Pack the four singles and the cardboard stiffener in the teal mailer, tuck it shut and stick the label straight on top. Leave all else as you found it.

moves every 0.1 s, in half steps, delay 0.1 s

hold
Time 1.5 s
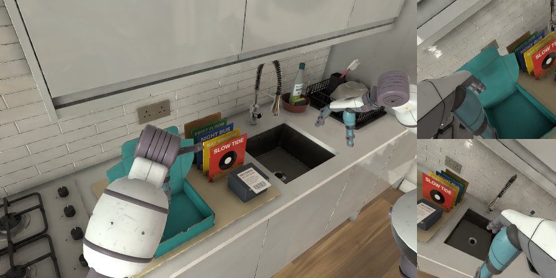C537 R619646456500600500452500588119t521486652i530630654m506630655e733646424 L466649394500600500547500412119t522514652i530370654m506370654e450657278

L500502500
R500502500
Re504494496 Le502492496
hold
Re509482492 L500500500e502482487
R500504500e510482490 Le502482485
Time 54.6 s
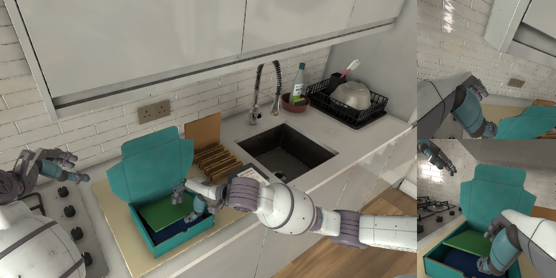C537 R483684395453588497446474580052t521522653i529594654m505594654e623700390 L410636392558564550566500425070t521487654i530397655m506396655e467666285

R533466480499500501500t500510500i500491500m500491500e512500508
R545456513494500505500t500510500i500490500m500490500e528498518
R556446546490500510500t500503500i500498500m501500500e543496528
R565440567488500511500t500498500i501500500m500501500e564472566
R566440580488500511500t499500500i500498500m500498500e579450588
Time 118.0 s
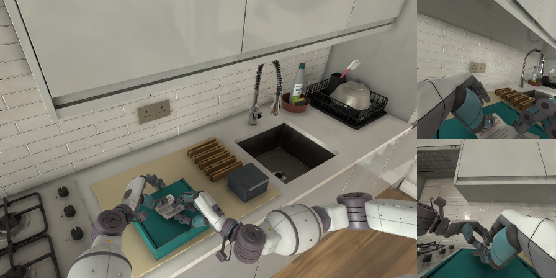C537 R479680392418549530481427566007t520538653i524575655m509555592e633692403 L462684414557565550530540413033t522470653i530417654m506416654e461651254

Lt486513500
Lt486512500
Rt500501500 Lt485511500
Rt499501500 Lt485510500
R497504503 Lt485509500
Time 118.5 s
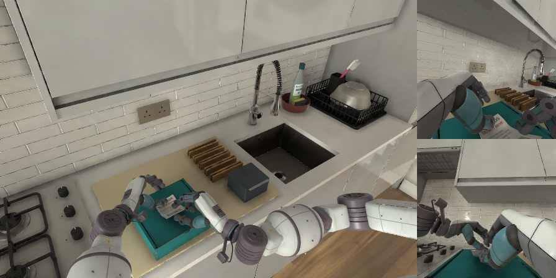C537 R479680390418549529480428566006t523538653i524575655m509555592e633693403 L462684413557565550530540413033t522471653i530417654m506416654e461651254

R497506506t499502500
Lt485508500
hold
Lt485507499
hold
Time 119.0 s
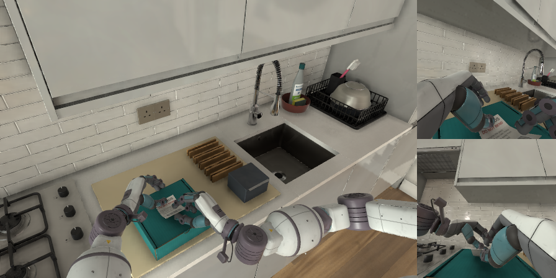C537 R479680391418549529480428566004t522541653i524575655m509555592e634693403 L462684413557565549530539413032t522469654i530417654m506416654e461650254

Lt486507499
R497504503e500494506
R500504500 Lt486507499
R503502497 Lt486506499
R503504494
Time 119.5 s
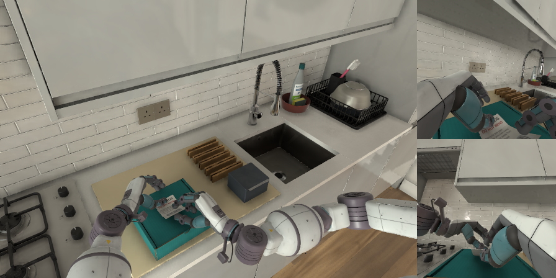C537 R479680391418549529480428566004t522541653i524575655m509555592e634692404 L462684413557565549530539413031t521469654i530417654m506416654e461650254

R503502494
R503502494 Lt486506499
R503502494
Lt486505499
hold
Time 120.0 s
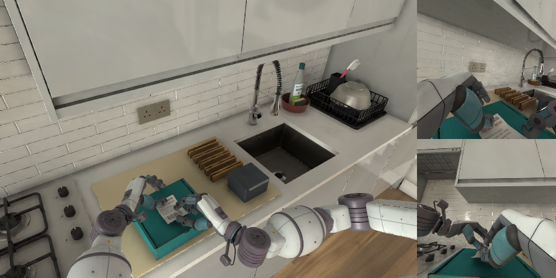C537 R481680388418549529480428566004t522541653i524575655m509555592e634693403 L462684413557565549530539413031t521468653i530417654m506416654e461651254

hold
R511494503499500499500 L507502496t487505500
R528482501t500498500i500503500e521494513 L519488485
R548470502496500498500t500494500i499506500e533490521 L532486464t490506500
R559462502494500497500t500491500i499509500e542486524 L540498446t495505500
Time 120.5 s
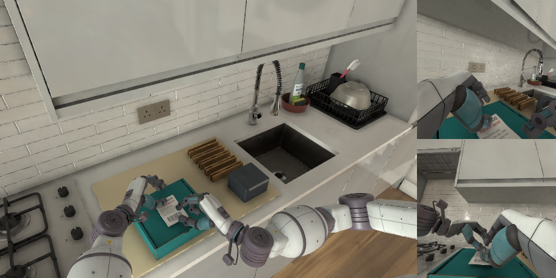C537 R483679388418549529480428567004t522540653i524576655m509555593e636693404 L464683412557565550530539413030t514468653i530417654m506416654e461649252

R569458515494500497500t500489500i498510500e554484529 L530516456t498502500
R574456532496500496500t500489500i499511500e564476536 L515530478t500501500
R577460548494500497500t500489500i499511500e574472541 L504532496t501502500
R577458557494500497500t500489500i499511500e576466541 L503526503t502506501
R576460555494500497500t500488500i499511500e576466538 Lt502509502
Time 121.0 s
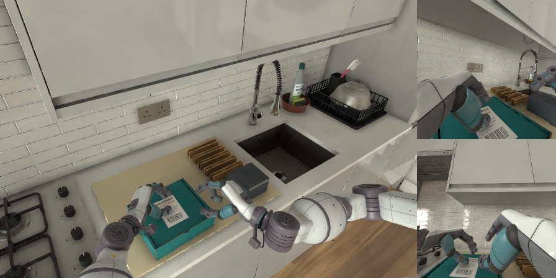C537 R501668393419553527478431569027t521525653i522591655m509555593e650688412 L469684404556566550530541414025t514463651i530417654m506416654e462646244

R570460549494500497500t500491500i500509500e571464532 Lt502511503
R555470536t500494500i500505500e557470523 Lt502512503
R537478525497500497500 Lt501513503
R518492513 Lt500512502
Lt498513502
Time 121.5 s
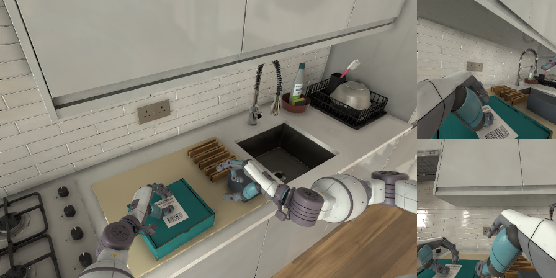C537 R517659404420555524477435572045t521513653i522603655m509555593e667680419 L469685404557566550530540413026t522464653i530417654m506416654e462647244

hold
L504508502t497513502
L506496497t496514502
L510482490
L524484470t495512501
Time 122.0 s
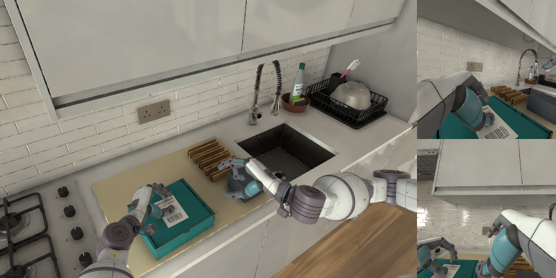C537 R517659404421556524476435572046t522513653i522603655m509555593e667680420 L470685404557565550530540413030t523467654i530417654m506416654e462646244

R500500500 L534494452t497505500
L528514457t500494499
L513526479t502490499
L503526497t502491498
Lt500495499
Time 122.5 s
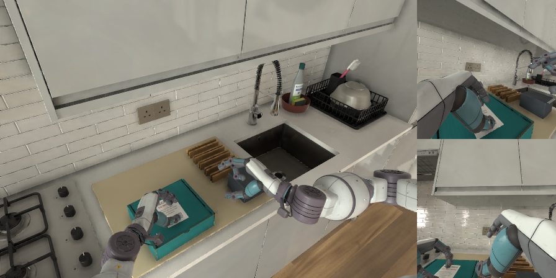C537 R518658404421556524476435572046t522513653i522603655m509555593e667679420 L475684396556566550530541414033t521470654i530417654m506416654e462642236

hold
Lt496501500
Lt495502500
Lt494503500
Lt494504501
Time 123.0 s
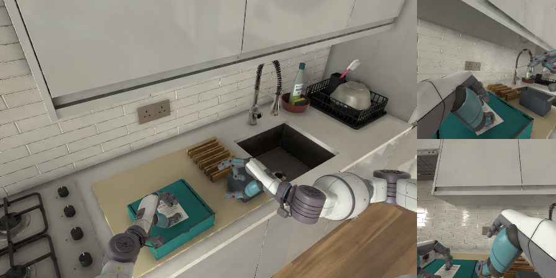C537 R517659404421556524476435572046t522513653i522603655m509555593e667680420 L475686396557565550530540413026t525464652i530417654m506416654e462642236

Lt493505501
Lt493505501
L498504504t492506501
L496492507
L490480515t492507501
L473478536
L460484557t499501500
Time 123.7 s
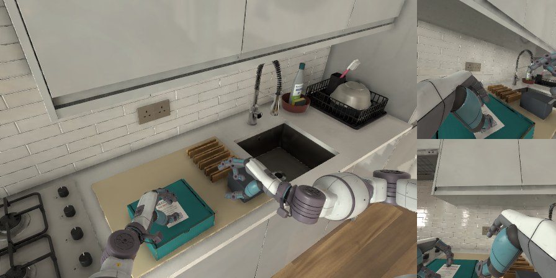C537 R517659404421556524476435572046t521513653i522603655m509555593e667680420 L474683398557565550530540413033t517470654i530417654m506416654e462642237

L452498569t504498499e496540569
L452510566t505497499e499544569
L469524546
L485530522t502499500
L496522504
